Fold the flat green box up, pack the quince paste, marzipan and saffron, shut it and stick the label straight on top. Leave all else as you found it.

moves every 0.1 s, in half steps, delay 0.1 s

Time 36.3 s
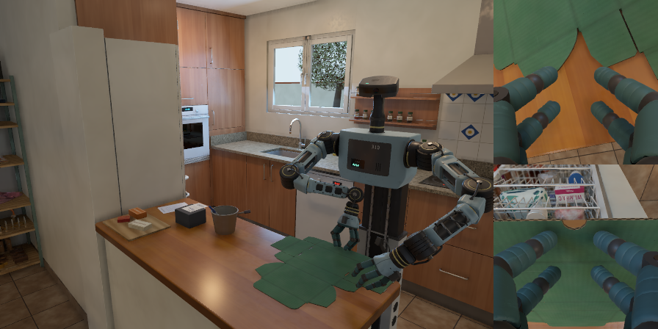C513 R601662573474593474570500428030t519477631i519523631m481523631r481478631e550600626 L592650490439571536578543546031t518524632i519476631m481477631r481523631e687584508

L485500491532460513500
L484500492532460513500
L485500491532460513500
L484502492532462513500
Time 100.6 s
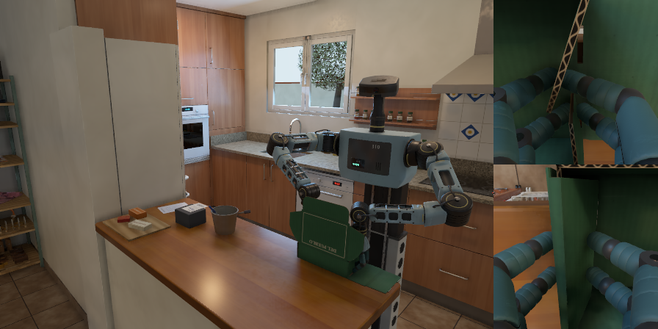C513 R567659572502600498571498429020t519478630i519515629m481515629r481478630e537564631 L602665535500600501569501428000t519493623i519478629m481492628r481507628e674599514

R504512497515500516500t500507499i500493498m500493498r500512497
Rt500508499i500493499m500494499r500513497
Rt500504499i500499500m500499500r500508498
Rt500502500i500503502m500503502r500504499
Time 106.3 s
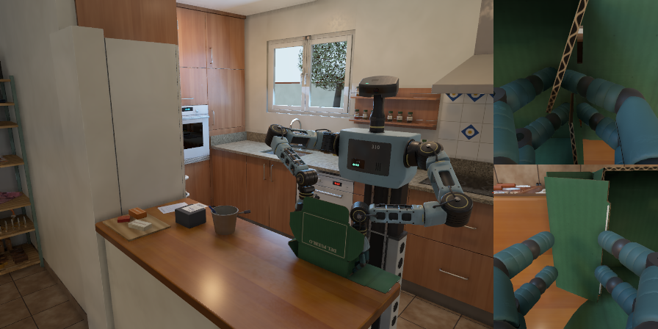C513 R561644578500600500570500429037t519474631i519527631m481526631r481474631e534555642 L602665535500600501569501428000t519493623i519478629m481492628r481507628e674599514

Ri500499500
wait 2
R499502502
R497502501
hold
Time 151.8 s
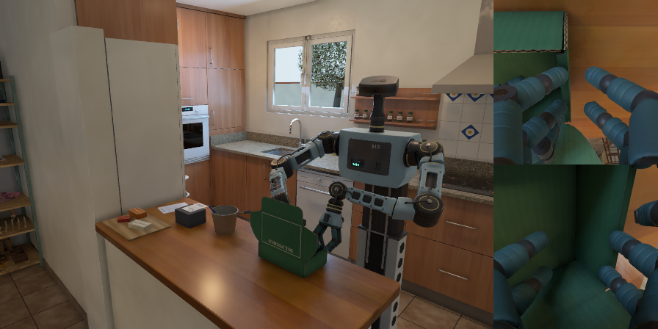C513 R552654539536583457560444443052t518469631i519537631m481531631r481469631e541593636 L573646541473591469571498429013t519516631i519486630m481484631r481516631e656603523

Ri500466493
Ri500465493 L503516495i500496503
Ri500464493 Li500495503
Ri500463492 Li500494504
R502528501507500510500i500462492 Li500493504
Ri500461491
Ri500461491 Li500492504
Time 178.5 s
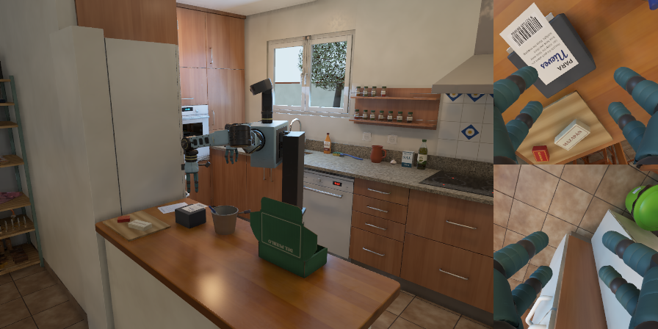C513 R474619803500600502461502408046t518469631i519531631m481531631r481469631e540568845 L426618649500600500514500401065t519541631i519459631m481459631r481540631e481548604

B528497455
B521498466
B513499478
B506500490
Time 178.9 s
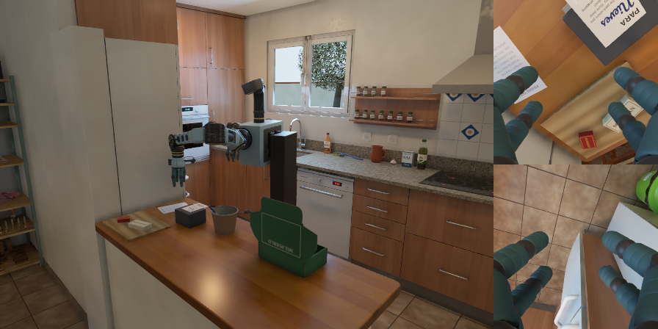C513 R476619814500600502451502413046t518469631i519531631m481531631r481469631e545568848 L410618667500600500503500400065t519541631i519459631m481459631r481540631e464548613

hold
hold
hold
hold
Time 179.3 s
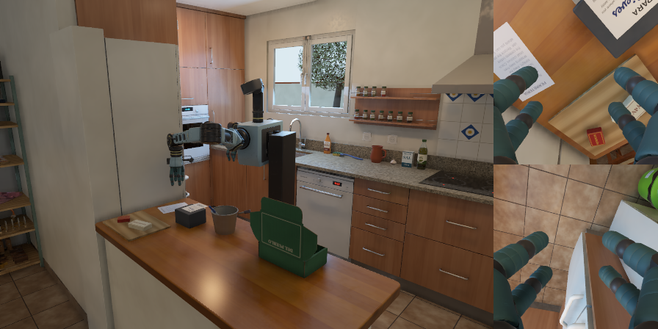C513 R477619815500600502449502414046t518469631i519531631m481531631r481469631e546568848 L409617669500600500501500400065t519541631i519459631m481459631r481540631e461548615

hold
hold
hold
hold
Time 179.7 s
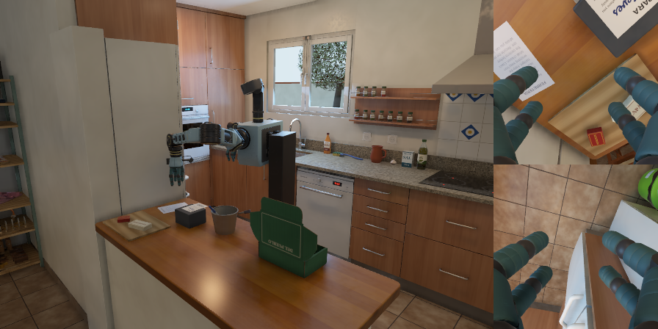C513 R477619816500600502449502414046t518469631i519531631m481531631r481469631e545568848 L408618670500600500501500400065t519541631i519459631m481459631r481540631e460548615

hold
hold
hold
L472514474500510500500t500501500i500499500m500499500r500502500
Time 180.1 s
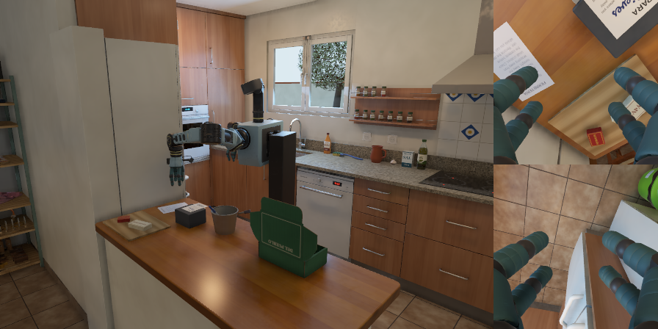C513 R477619816500600502449502414046t518469631i519531631m481531631r481469631e545568848 L408618670500600500501500400065t519541631i519459631m481459631r481540631e460548615

L444528445500520500500
L416544419500530500500
L403550406500534500500i500499500m500499500
L396554401499536502500
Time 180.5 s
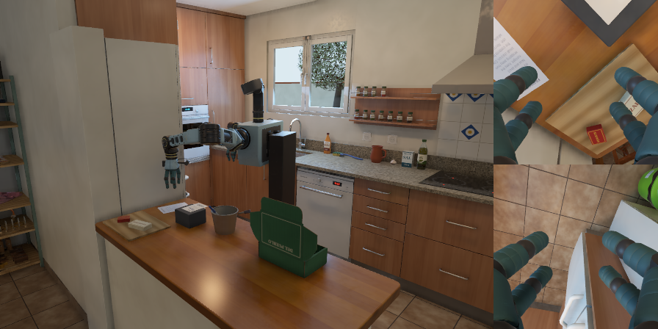C513 R477619816500600502449502414046t518469631i519531631m481531631r481469631e545568848 L400622662501600500491500400066t519541631i519459631m481459631r481542631e457550616

L395554398499538502500
L395556398498538504500
L395554398498538504500
L395554398498538504500
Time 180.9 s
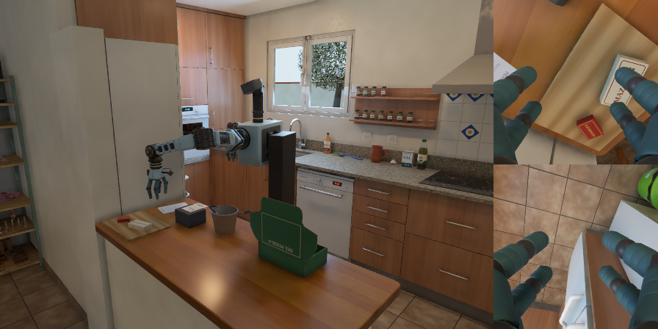C513 R477619816500600502449502414046t518469631i519531631m481531631r481469631e546568848 L385629648501600501473501404067t519542631i519458631m481458631r481542631e452555617

L400552403496536503500
L427540429496526503500
hold
hold
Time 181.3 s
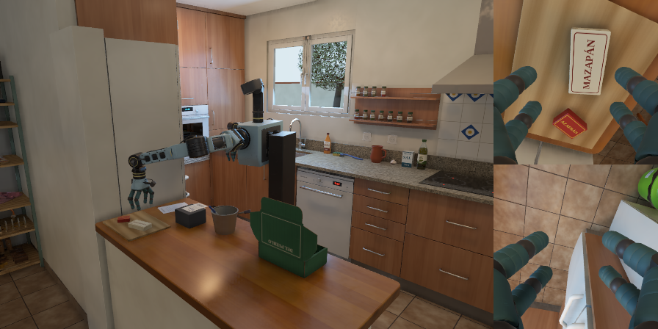C513 R477619815500600502449502414046t518469631i519531631m481531631r481469631e546568848 L370637634501600501456501410067t519542631i519458631m481458631r481542631e443565621

L500500496
hold
hold
L502534501500500500500
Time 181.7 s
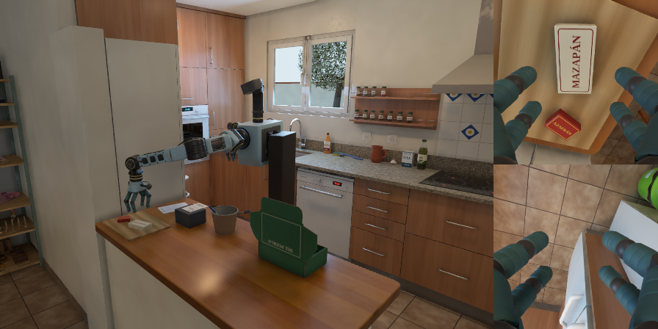C513 R477619816500600502449502414046t518469631i519531631m481531631r481469631e546568848 L368639631500600500453500412067t519542631i519458631m481458631r481542631e442566622

L502568501
L504596502
L504604502
L504594502
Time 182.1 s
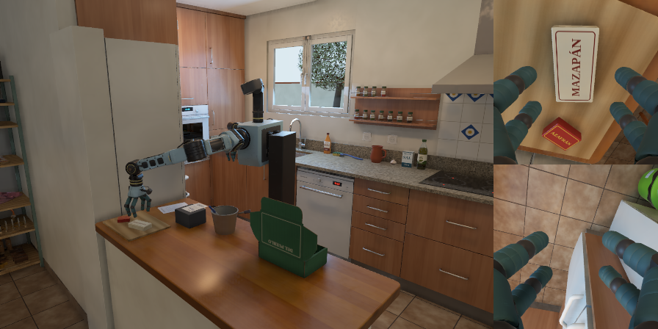C513 R477619816500600502449502414046t518469631i519531631m481531631r481469631e545568848 L368647631500600500453500412067t519542631i519458631m481458631r481542631e441569623

L504578502
L504550502
hold
hold
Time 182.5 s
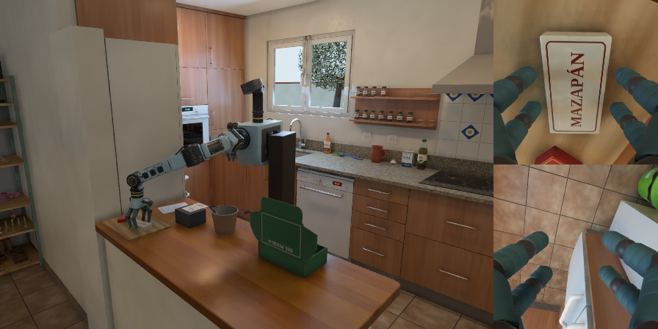C513 R477619816500600502449502414046t518469631i519531631m481531631r481469631e546568848 L368660632500600500453500412067t519542631i519458631m481458631r481542631e438575626

hold
hold
Lt500495500i500505500m500504500r500495500
hold
Lt500495500i500505500m500505500r500495500
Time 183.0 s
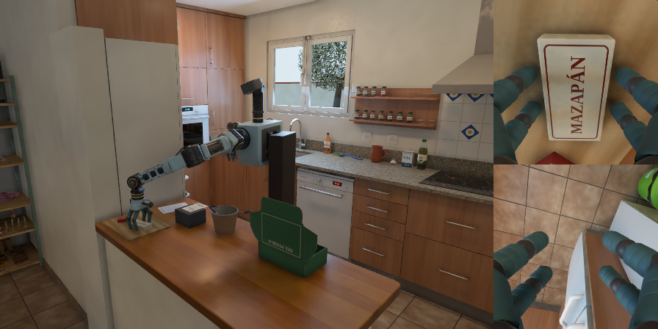C513 R477619816500600502449502414046t518469631i519531631m481531631r481469631e546568848 L368661632500600500453500412063t519540631i519460631m481460631r481541631e438575626

Lt500495500i500505500m500505500r500495500
Lt500495500i500505500m500505500r500495500
Lt500495500i500505500m500505500r500495500
Lt500499500i500505500m500505500r500495500
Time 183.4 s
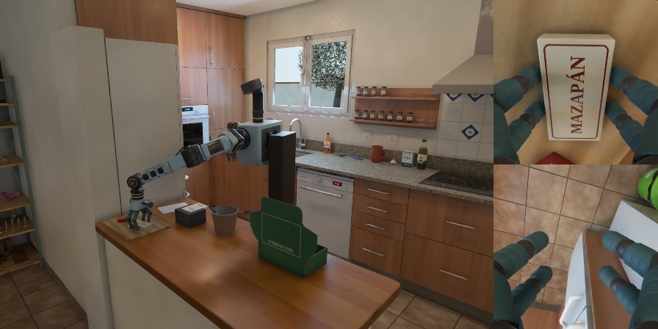C513 R477619816500600502449502414046t518469631i519531631m481531631r481469631e546568848 L368661632500600500453500412054t519534631i519465631m481464631r481536631e438575626

Lt500501500i500499500m500500499r500495500
Lt500496499i500505499m500505499
Lt500492499i500511498m500511498r500490498
Lt500489498i500517497m500517497r500484497
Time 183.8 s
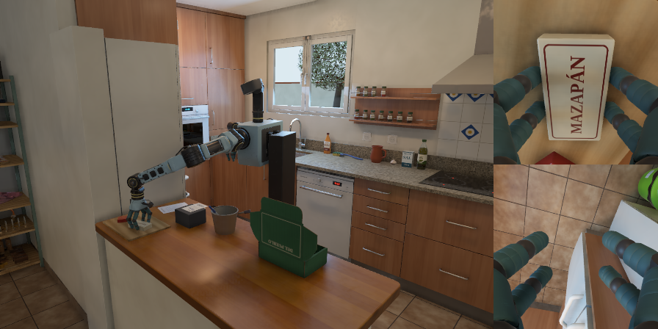C513 R477619816500600502449502414046t518469631i519531631m481531631r481469631e546568848 L368661632500600500453500412051t519533631i519466631m481466631r481533631e438575626

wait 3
L503492499
L503466499
L504434502
L509406504500498500500
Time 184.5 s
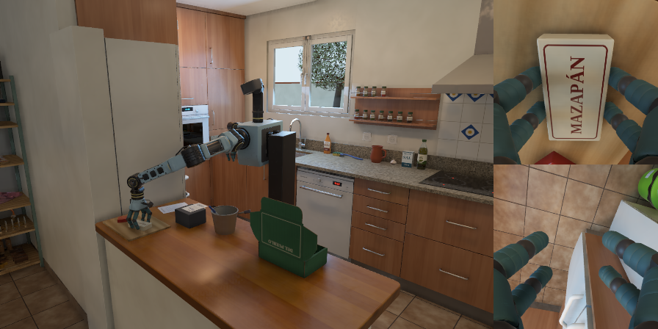C513 R477619816500600502449502414046t518469631i519531631m481531631r481469631e546568848 L368660631500600500453500412049t519532631i519467631m481466631r481532631e438575626

L519390507500496500500
L537392511500490500500
L554398516500484500500
L577410525500476500500
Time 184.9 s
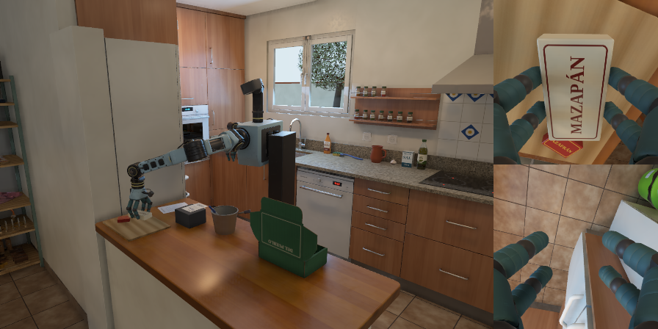C513 R477619816500600502449502414046t518469631i519531631m481531631r481469631e546568848 L370644633500600500456499410049t519532631i519467631m481466631r481532631e444564621

L596422531501470498500e572420468
L613430537503466499500e582416472
L625434540503462499500e591420476
L630436543503462499500
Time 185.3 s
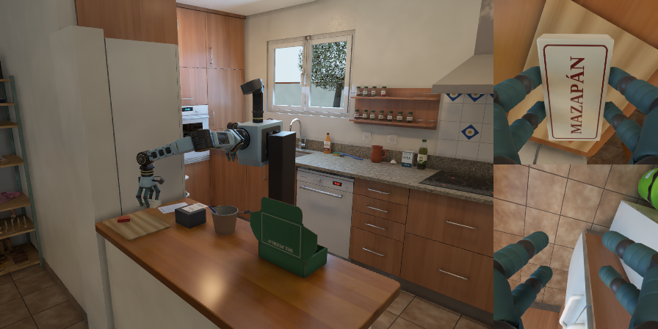C513 R477619815500600502449502414046t518469631i519531631m481531631r481469631e545568848 L382633636499600499468499405049t519532631i519467631m481466631r481532631e453554617

L633436542502460496500
L633438542502460496500
L625440540502462496500
L594456531502472496500
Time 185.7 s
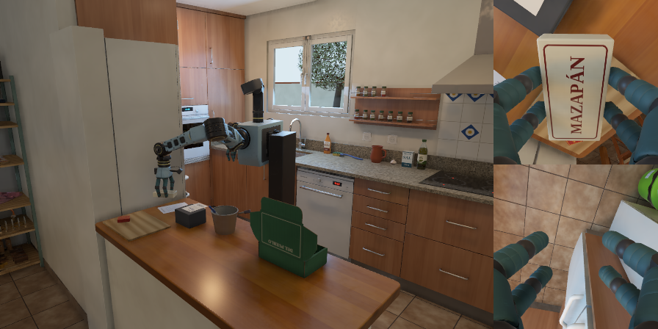C513 R477619816500600502449502414046t518469631i519531631m481531631r481469631e545568848 L404622644499600499491499400049t519532631i519467631m481466631r481532631e472539615

L557474520
L524490509501492498500
hold
hold
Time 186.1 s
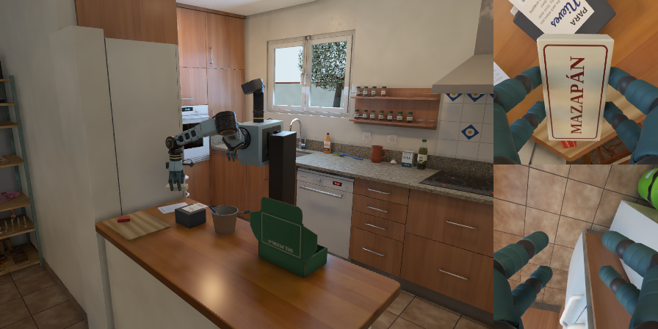C513 R477619816500600502449502414046t518469631i519531631m481531631r481469631e545568848 L413618647500600499500499400049t519532631i519467631m481466631r481532631e477537616

hold
hold
B497499506
B493498516
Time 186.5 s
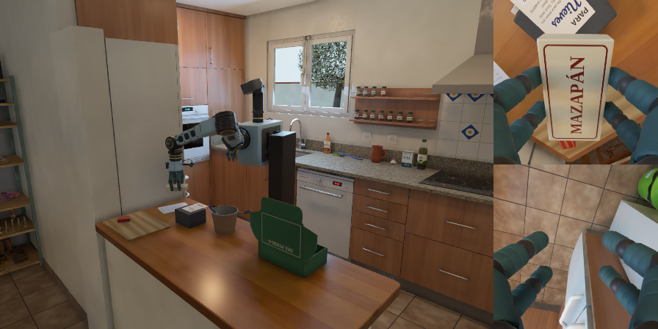C513 R477619816500600502449502414046t518469631i519531631m481531631r481469631e545568848 L413618647500600499501499400049t519532631i519467631m481466631r481532631e478536616

B487497529
L508498497502500501500 B482496540
B477495551
B473493560
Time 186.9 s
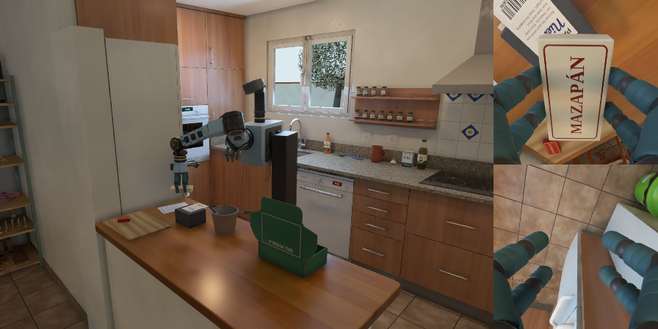C513 R474619809500600502457502410046t518469631i519531631m481531631r481469631e539568848 L425618636500600500510500400049t519532631i519467631m481466631r481532631e497536609

B470492568
B467491575
B465490580
B464489583
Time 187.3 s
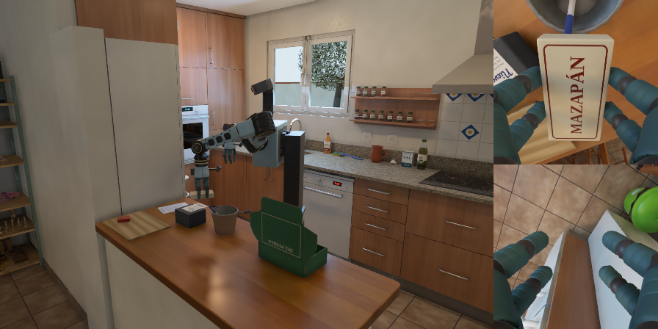C513 R470619796500600502473502404046t518469631i519531631m481531631r481469631e529568845 L452618616500600500526500404049t519532631i519467631m481466631r481532631e523536603

L504496502 B464489583
B464490582
B465491579
B467491575
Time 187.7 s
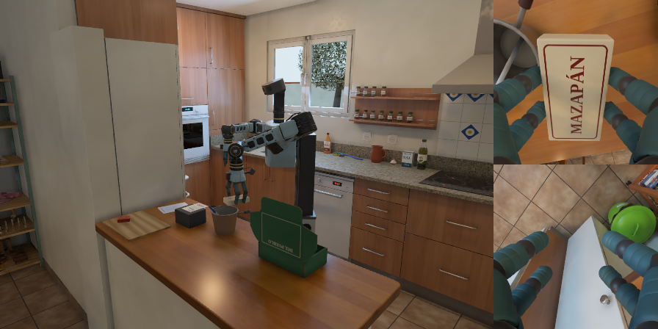C513 R470619775499600502499502400046t518469631i519531631m481531631r481469631e511568837 L499618597500600500551500414049t519532631i519467631m481467631r481532631e575537603

B470491569
B473493561
B477494551
B482496541
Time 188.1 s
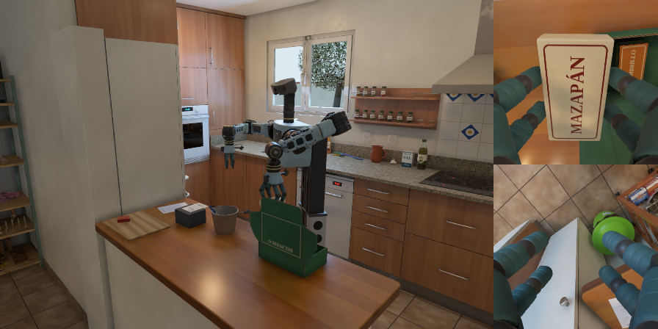C513 R473619760499600502518502402046t518469631i519531631m481531631r481469631e502568829 L535618591500600500566500425049t519532631i519467631m481467631r481532631e607537611

B487497530
B492498517
hold
hold
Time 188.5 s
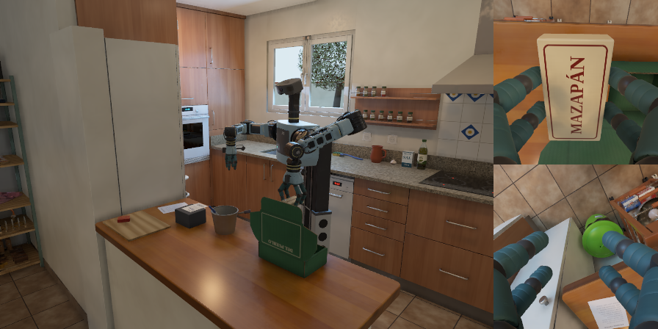C513 R475619755498600501525502403046t518469631i519531631m481531631r481469631e499568827 L549618591500600500571500430049t519532631i519467631m481467631r481532631e616537615

hold
hold
hold
hold
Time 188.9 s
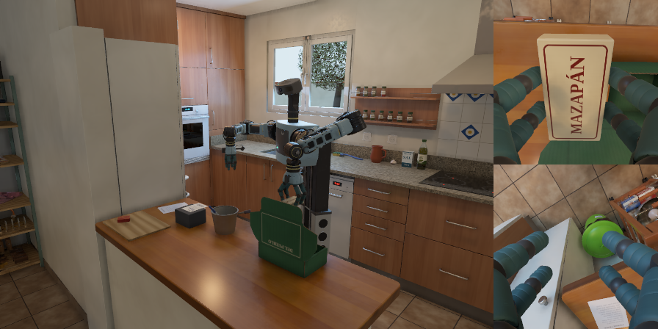C513 R474619755499600501525502403046t518469631i519531631m481531631r481469631e499568827 L548618591500600500571500430049t519532631i519467631m481467631r481532631e616537615

hold
hold
hold
L504514467
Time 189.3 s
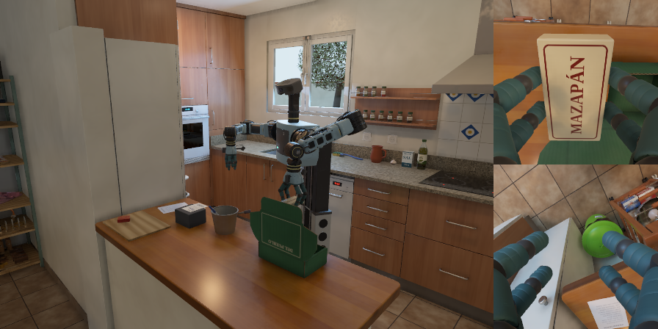C513 R474619755499600501525502403046t518469631i519531631m481531631r481469631e499568827 L549618591500600500571500430049t519532631i519467631m481467631r481532631e616537615

L508530431
L513546396
L515556379
L514560372
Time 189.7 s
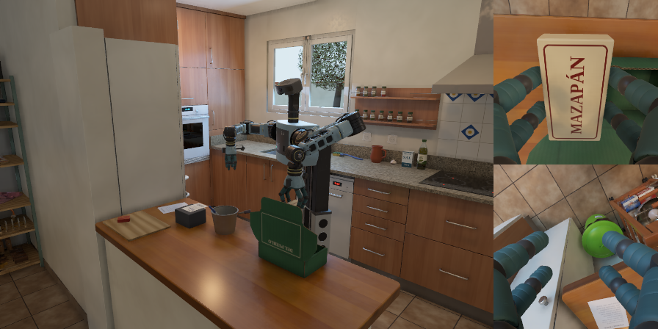C513 R474619755499600501525502403046t518469631i519531631m481531631r481469631e499568827 L549622581500600501571501430049t519532631i519467631m481466631r481532631e613540610

L514562372
L514562381
L513566391
L512570408
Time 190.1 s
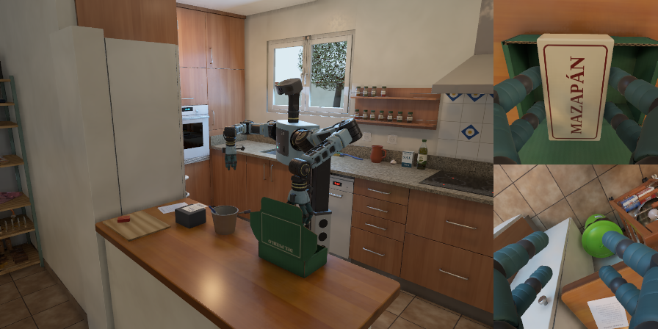C513 R474619755499600501525502403046t518469631i519531631m481531631r481469631e499568827 L551632561500600501571501430049t519532631i519467631m481466631r481532631e606548603

L511570425
L508552451
hold
hold
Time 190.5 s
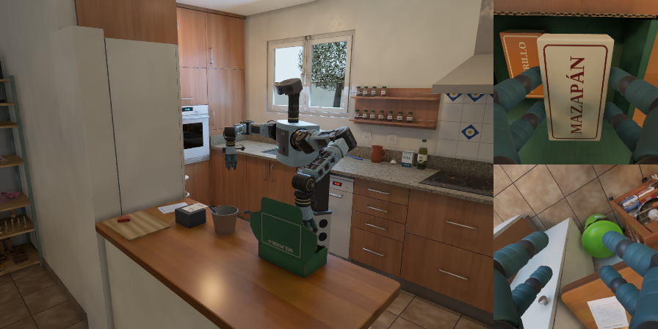C513 R474619755499600501525502403046t518469631i519531631m481531631r481469631e499568827 L553642549500600501571501430049t519532631i519467631m481466631r481532631e600554599

hold
L503498504
hold
L501504503
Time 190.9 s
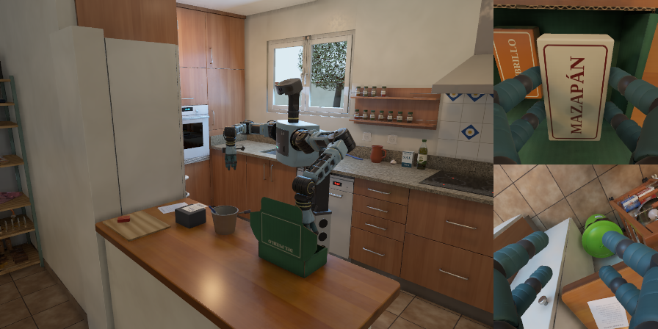C513 R474619755499600501525502403046t518469631i519531631m481531631r481469631e499568827 L553643549500600500571500430049t519532631i519467631m481466631r481532631e600555599

L501532503
L501564503
L503588504
L504594502
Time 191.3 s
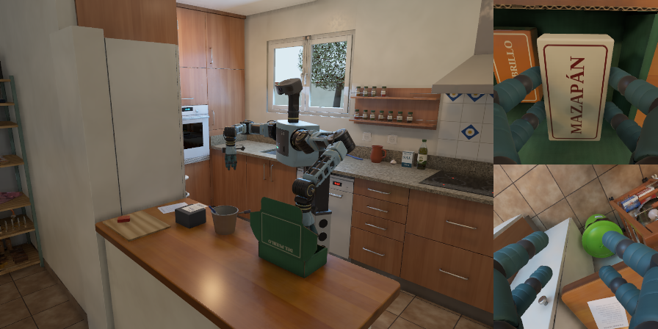C513 R474619755499600501525502403046t518469631i519531631m481531631r481469631e499568827 L553649549500600500571500430049t519532631i519467631m481466631r481532631e598558597

L503582504
L503564504
L503538504
L501518503
